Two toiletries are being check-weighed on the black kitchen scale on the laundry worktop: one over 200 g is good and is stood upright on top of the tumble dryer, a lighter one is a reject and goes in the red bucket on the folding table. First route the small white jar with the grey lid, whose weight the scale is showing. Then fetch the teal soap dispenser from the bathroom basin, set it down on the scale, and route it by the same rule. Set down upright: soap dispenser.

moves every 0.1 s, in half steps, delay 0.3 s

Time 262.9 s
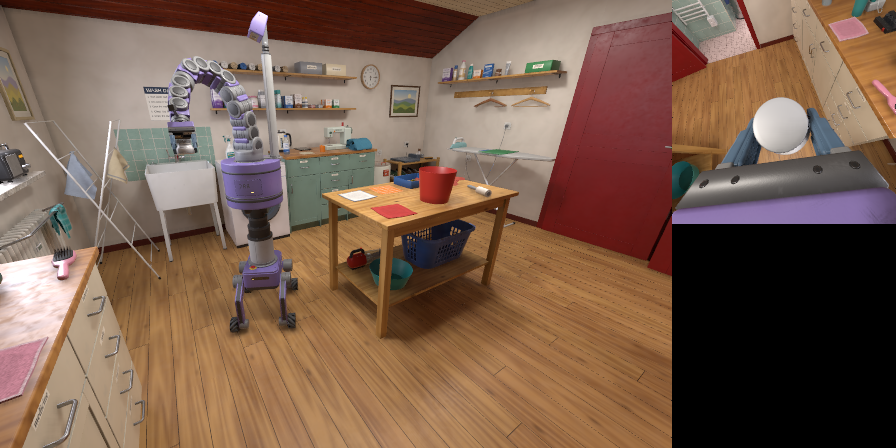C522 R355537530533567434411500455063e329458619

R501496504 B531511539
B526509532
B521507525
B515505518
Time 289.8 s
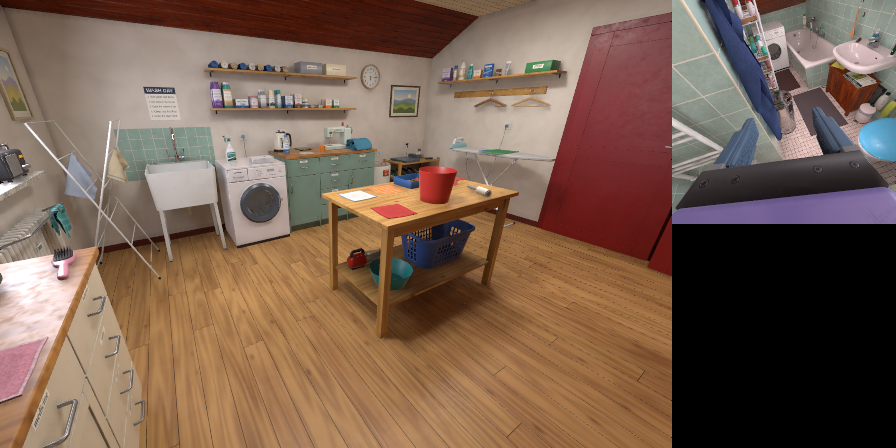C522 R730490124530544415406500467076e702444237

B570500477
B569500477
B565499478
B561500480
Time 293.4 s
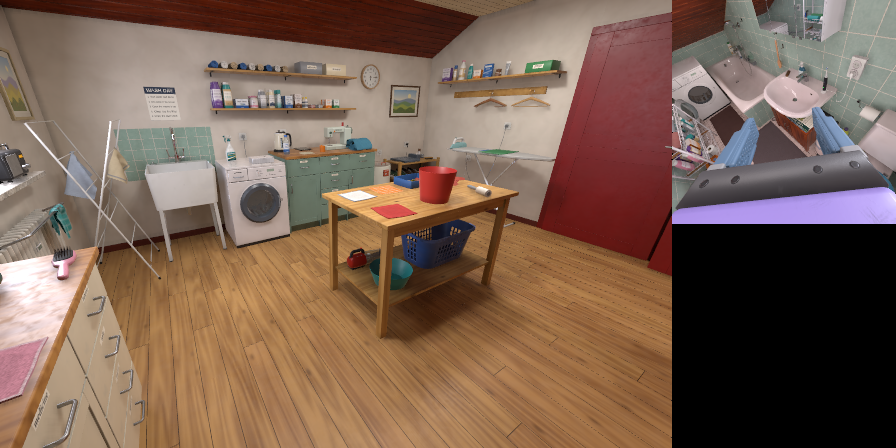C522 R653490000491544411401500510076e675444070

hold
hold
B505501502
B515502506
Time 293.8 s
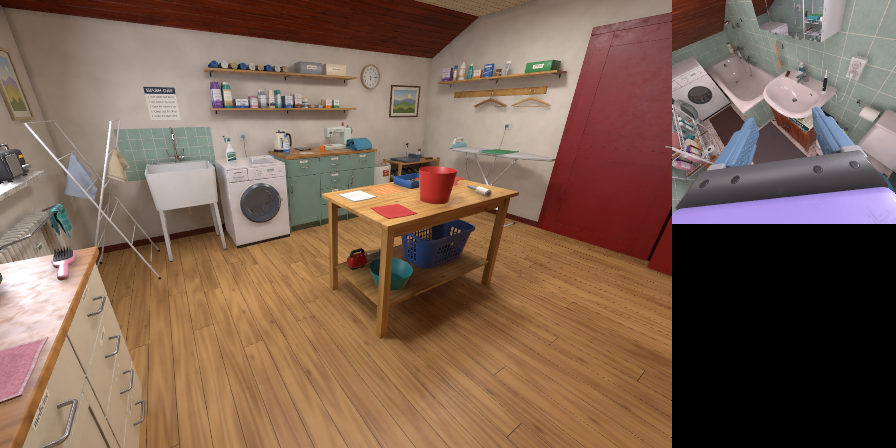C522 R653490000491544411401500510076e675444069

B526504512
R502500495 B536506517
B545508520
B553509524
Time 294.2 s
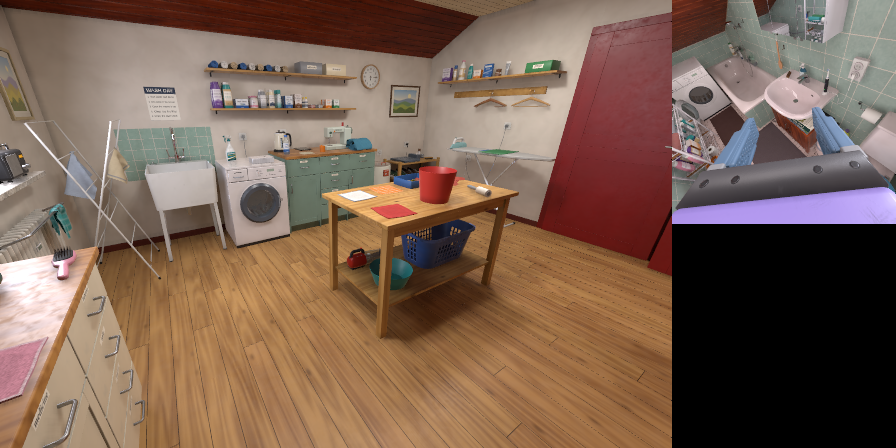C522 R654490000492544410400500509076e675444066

B559510527
B563510529
B565511529
B566511530
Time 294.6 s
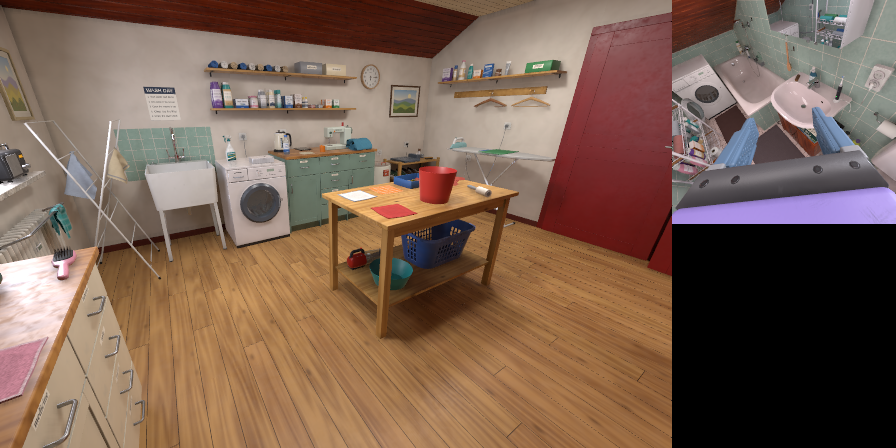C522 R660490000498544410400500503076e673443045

B564511529
B560510527
B555509525
B548508522
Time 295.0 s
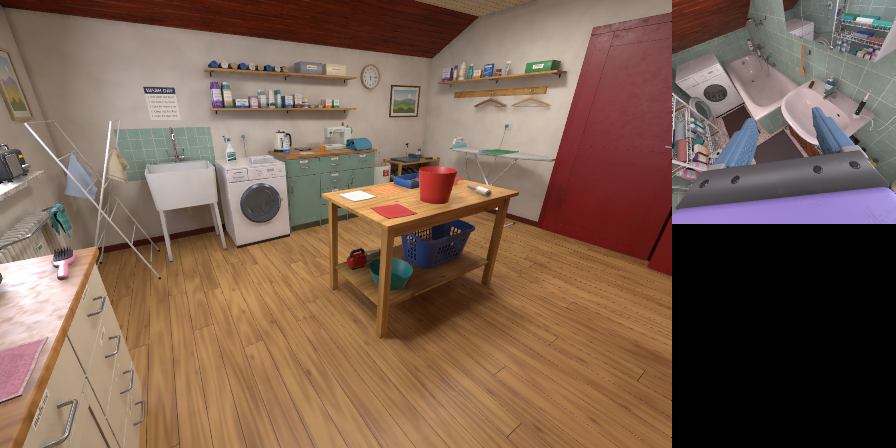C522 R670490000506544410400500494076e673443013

B539507518
B529505513
B518502508
B508501504
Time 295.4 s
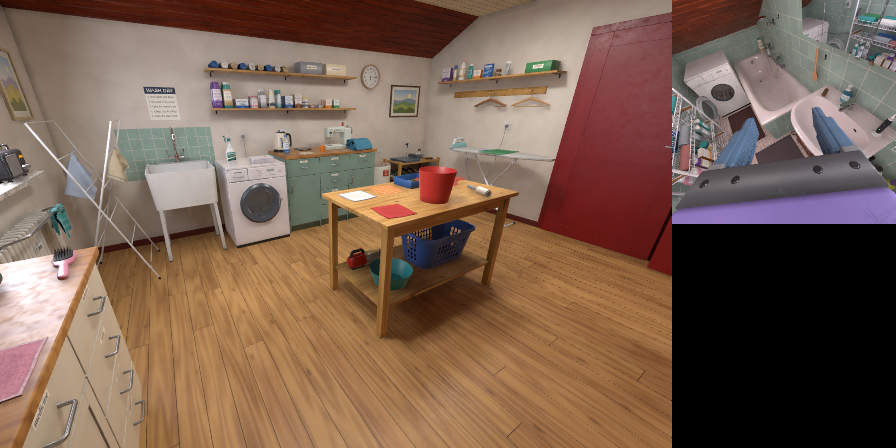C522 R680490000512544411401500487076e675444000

B505500502
B512500504
B522501508
B532501511
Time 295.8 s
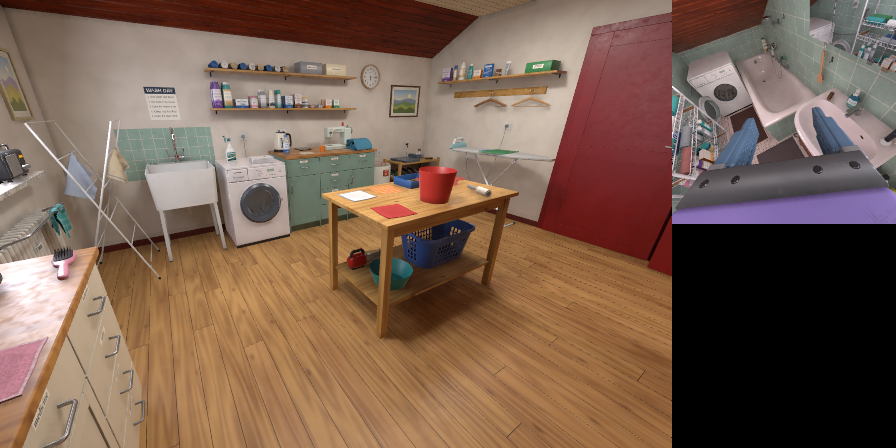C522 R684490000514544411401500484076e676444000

B541502514
B549502517
B556502519
B561502521
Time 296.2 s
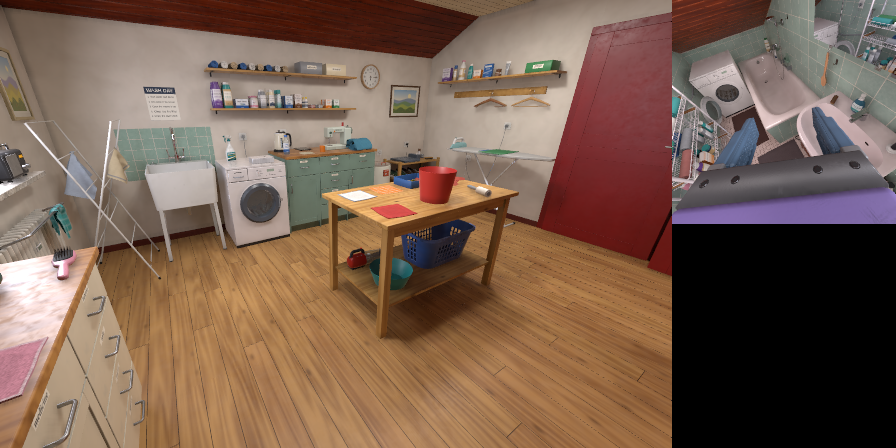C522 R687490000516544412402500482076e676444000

B565503522
B567503523
B569503523
B569503524
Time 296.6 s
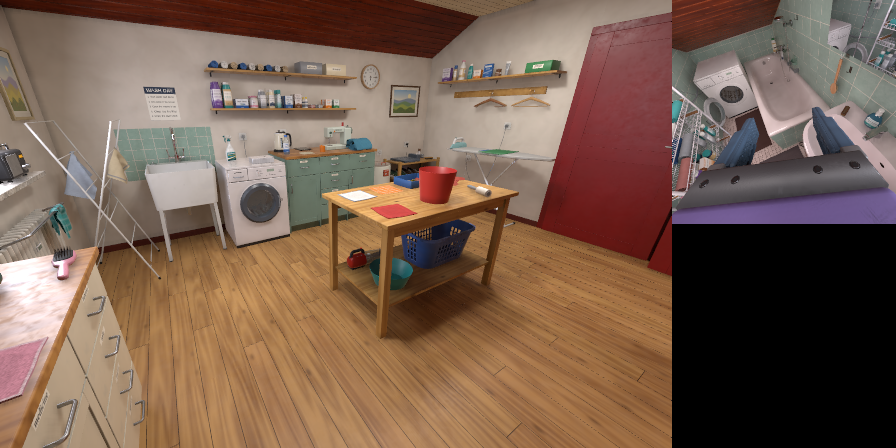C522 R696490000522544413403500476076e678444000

B567503523
B564502522
B560502521
B555502519
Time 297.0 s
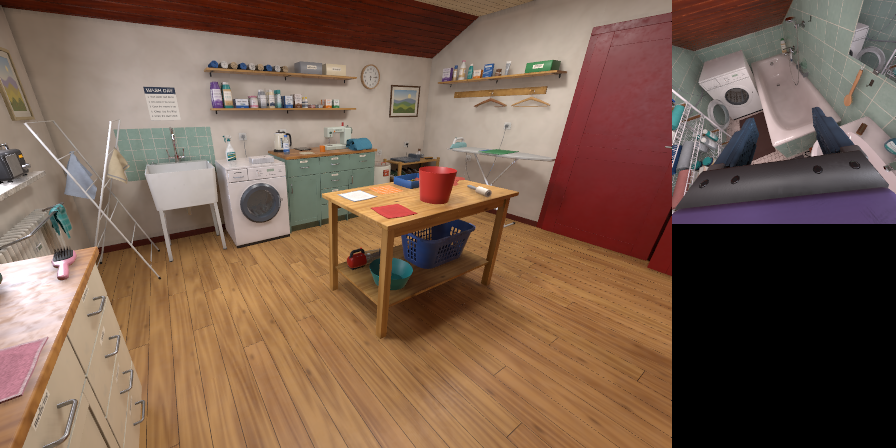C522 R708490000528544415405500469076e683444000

B549502517
B541502514
B532501511
B523501508
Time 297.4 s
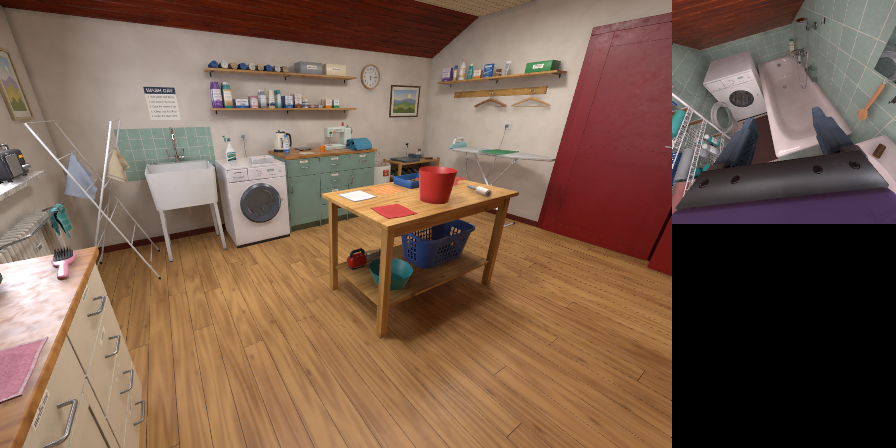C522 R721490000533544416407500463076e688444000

B514500505
hold
hold
hold
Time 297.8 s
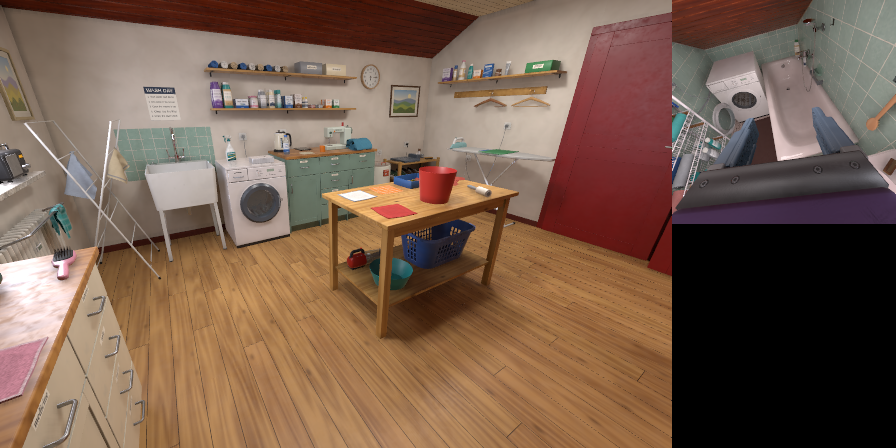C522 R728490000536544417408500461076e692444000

hold
hold
hold
R480516503502506499484
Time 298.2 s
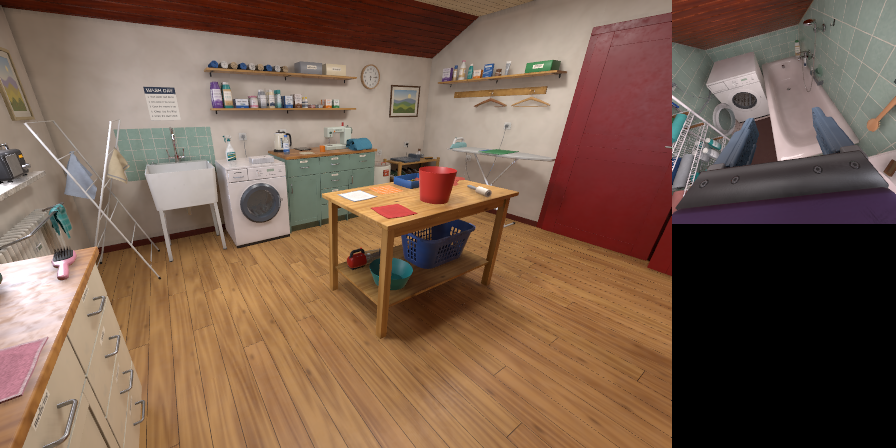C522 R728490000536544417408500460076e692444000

R458536503504514499500
R439552501504522499500
R428562501504526500500
R419570500506530500500
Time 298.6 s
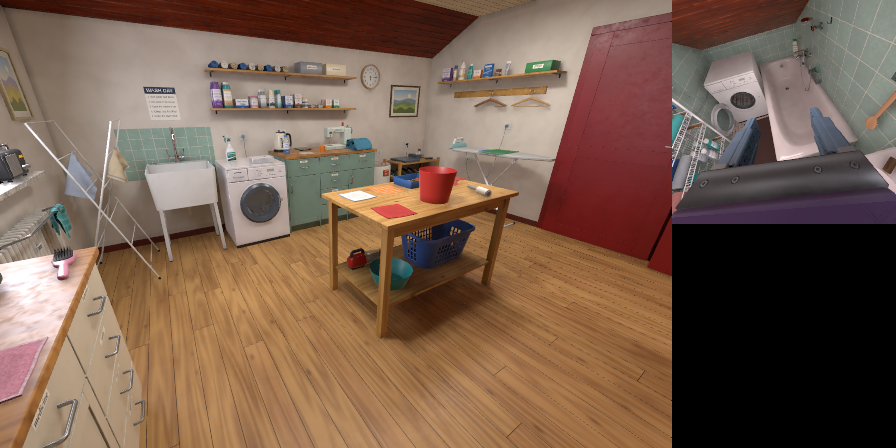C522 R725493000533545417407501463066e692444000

R413574500508532499500
R413576502508530499500
R412576503506530500500
R412576503506532500500
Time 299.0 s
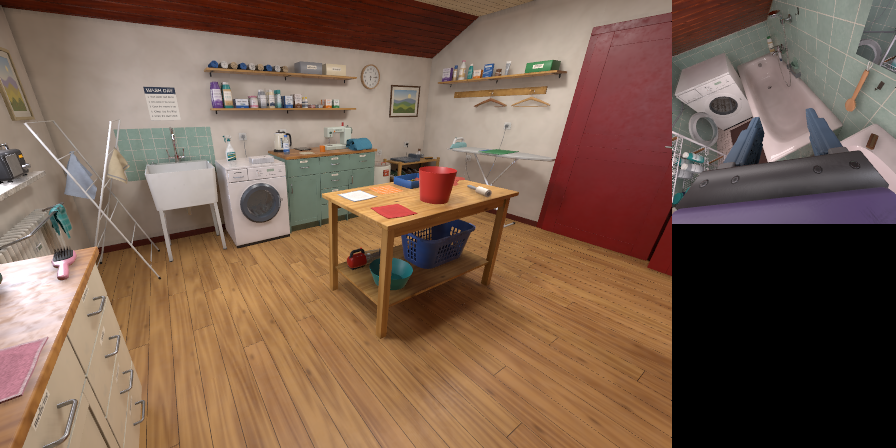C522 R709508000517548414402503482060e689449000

R414576504508532499500
R413576502508532499500e487524460
R412576503508532499500e483528455
R414576504509532501500
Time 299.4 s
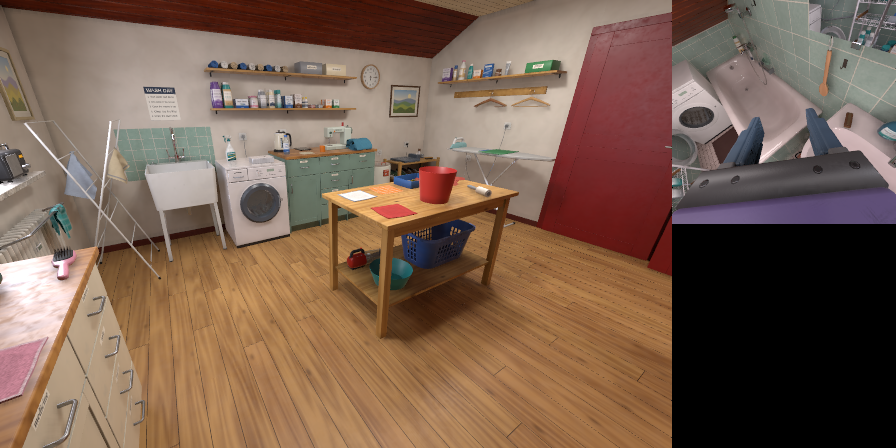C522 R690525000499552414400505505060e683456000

R412576505509532501500
R414574504506532500500
R415576506506532500500
R415576506508532499500
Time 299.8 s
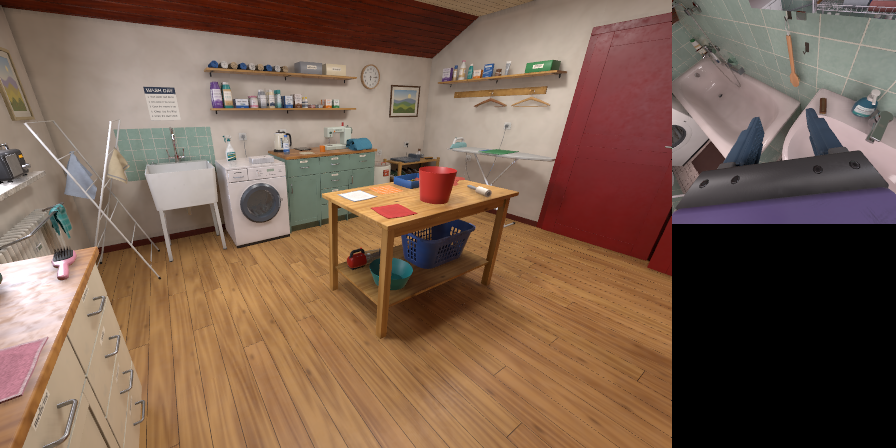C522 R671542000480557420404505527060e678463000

R415576506509532501500e481544443
R415574506507532502500e483546442
R417574507506532500500e481550443
R417572505506532500500
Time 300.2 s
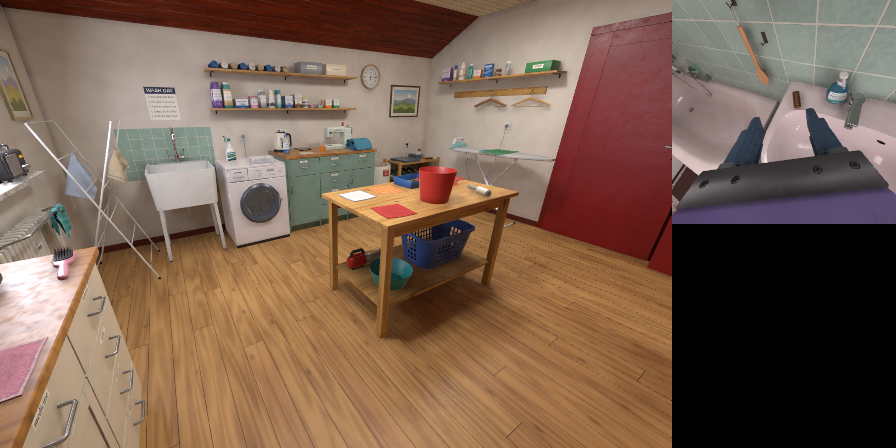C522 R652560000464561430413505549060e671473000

R416574504506530500500
R418570496506528500500
R420564487504522500500
R421556472503516501500
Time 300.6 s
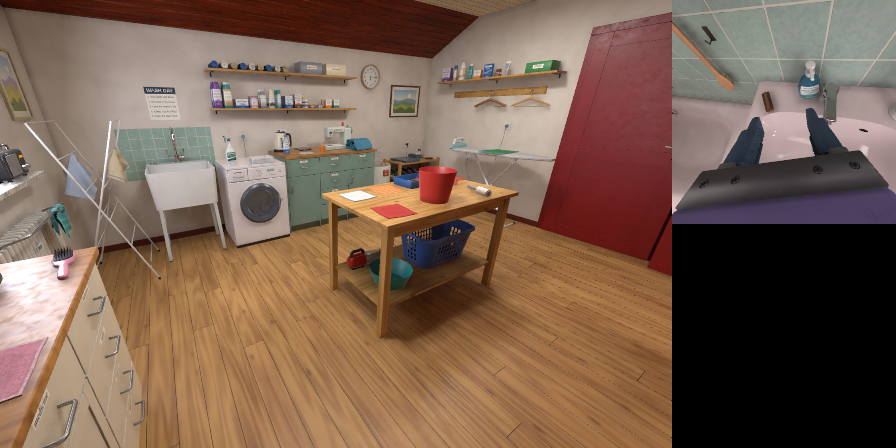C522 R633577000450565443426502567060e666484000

R423546460501510502500
R436538455501504502500
R446530458
R459520464
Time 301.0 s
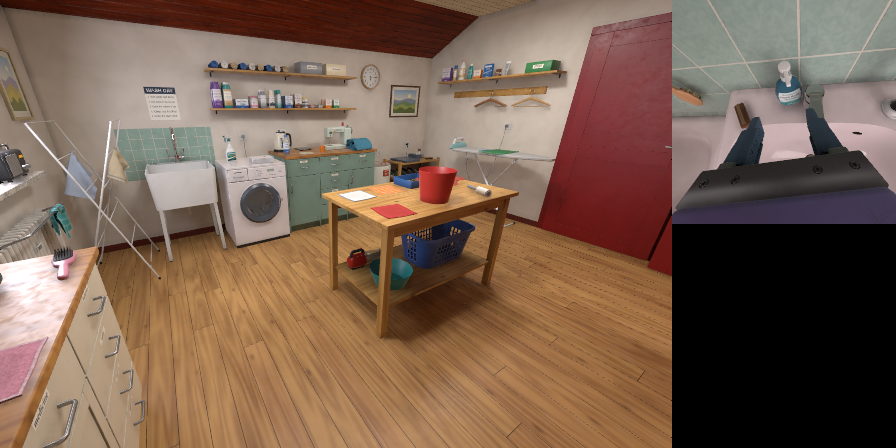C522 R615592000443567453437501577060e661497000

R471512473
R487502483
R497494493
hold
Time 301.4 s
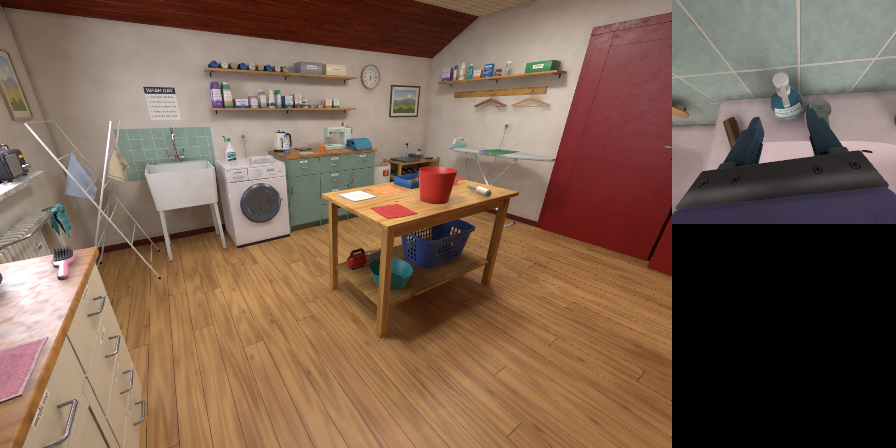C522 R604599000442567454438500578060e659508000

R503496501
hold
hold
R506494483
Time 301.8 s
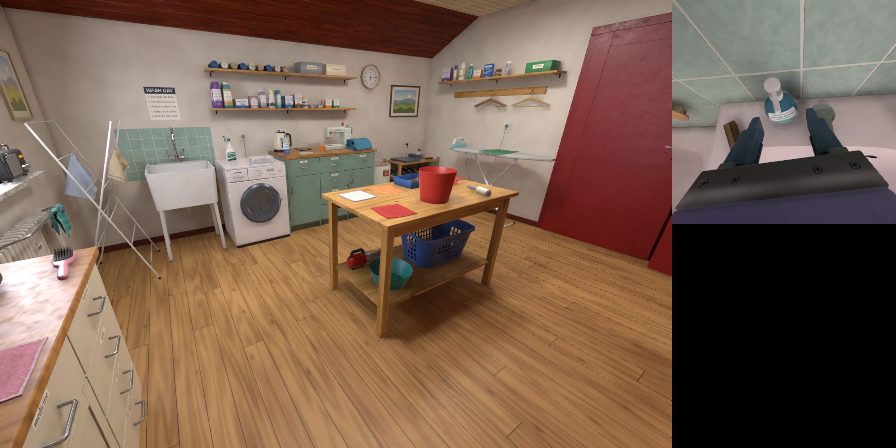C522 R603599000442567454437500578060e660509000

R509494460
R507500444
R497504439500502500500
R480512448
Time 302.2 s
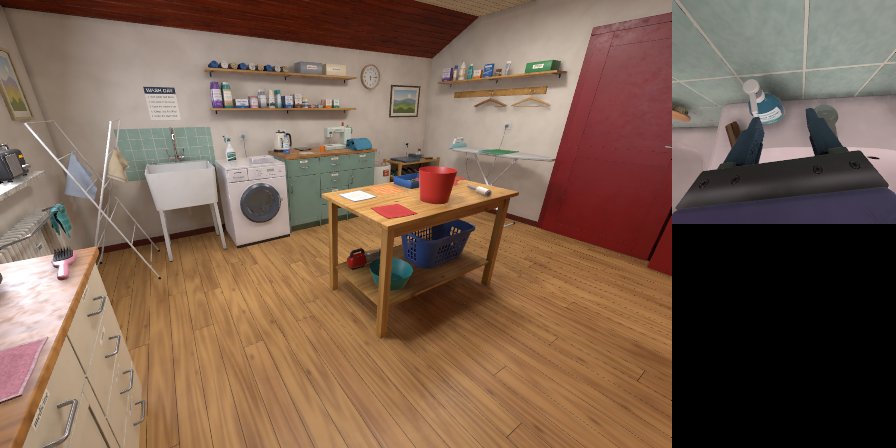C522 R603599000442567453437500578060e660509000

R468524459
R460520466
R461520470
R467516474
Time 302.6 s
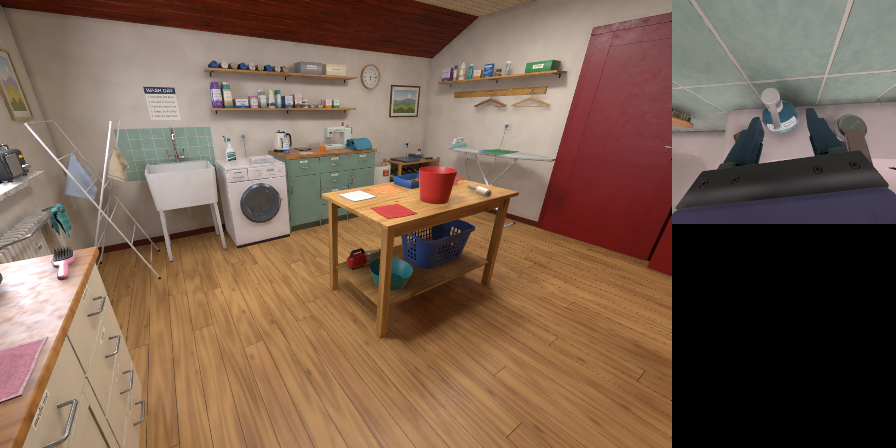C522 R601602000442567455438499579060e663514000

R473512480
R486506490498498501500
hold
hold
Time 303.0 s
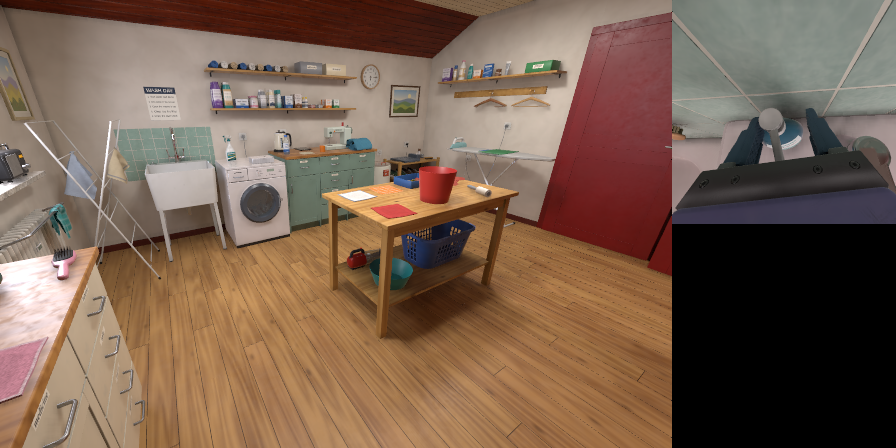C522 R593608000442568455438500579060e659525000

R503496503498500501460
R501496504498500501460
R502498506500500500460
R502498506500500500468
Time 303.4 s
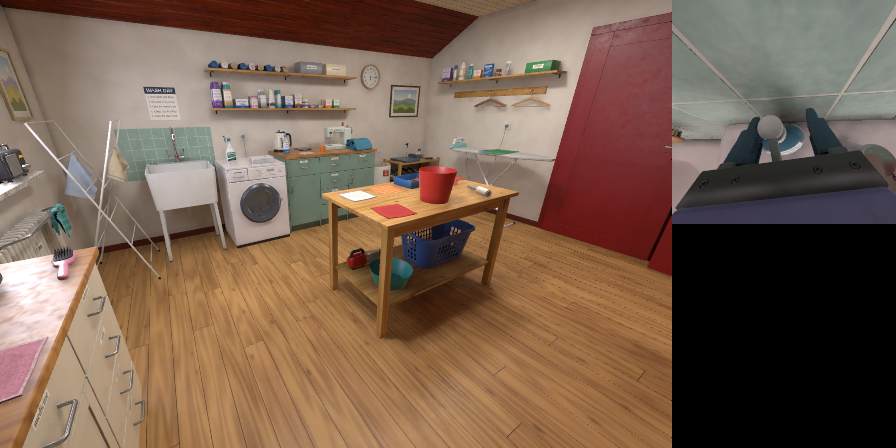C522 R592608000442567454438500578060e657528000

R502498506
hold
hold
hold
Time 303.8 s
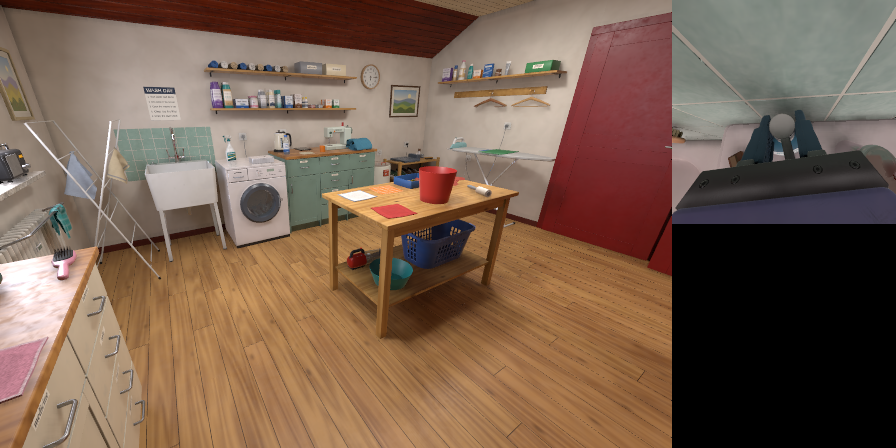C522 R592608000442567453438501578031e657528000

R502478506
R505458507
R517442504
R532438505
R562448505
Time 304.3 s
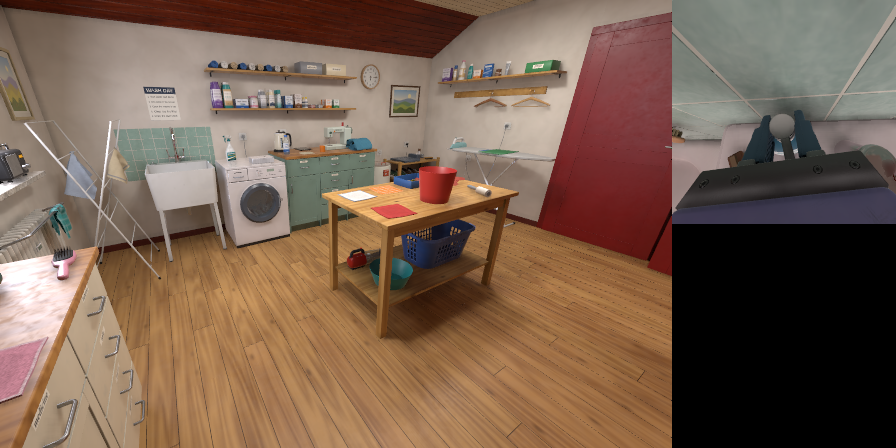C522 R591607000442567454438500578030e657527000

R586464508
R600470510
R602474516501502502500
R603472513e590472496
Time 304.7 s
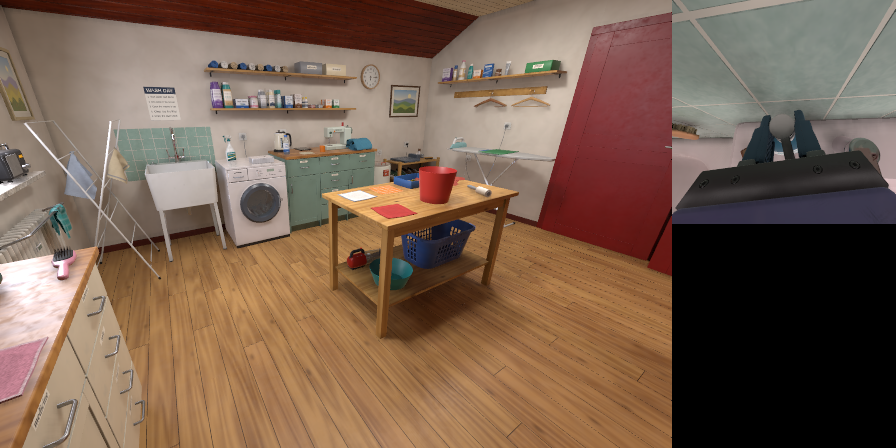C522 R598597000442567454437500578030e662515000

R605474508e595478497
R605470512500498500500
R604464515
R597452515498496501500
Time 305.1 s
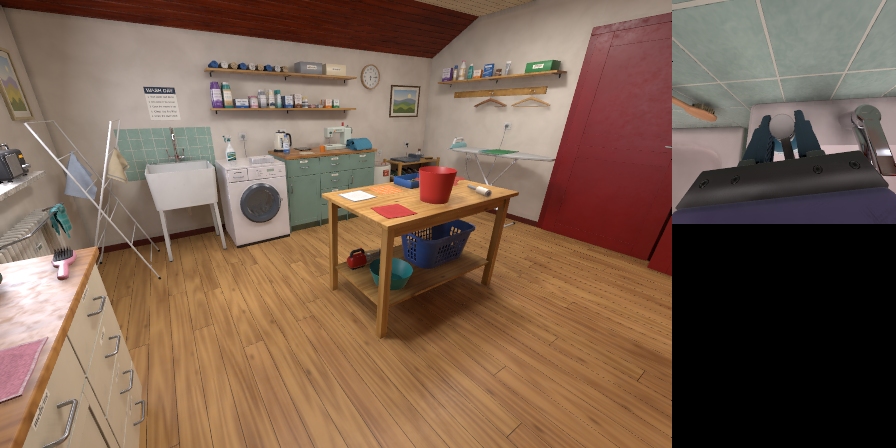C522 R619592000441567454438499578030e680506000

R591450522500494500500
R586438524500492500500
R584434526500490500500
R583428527498488501500
